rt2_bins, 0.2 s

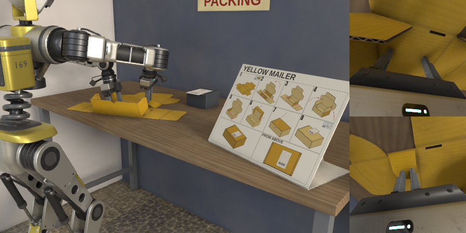R 564 -158 42, 18 18 -97, -97 -13 -21, 13. L 443 -53 16, 3 -21 -98, 99 14 0, 78. Base. Camera -803 -1037 438, 84 45 -29, 47 -88 -1

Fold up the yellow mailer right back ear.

0 127 131 117 130 127 129 224 128 128 128 128 128 128 74 128 128 128
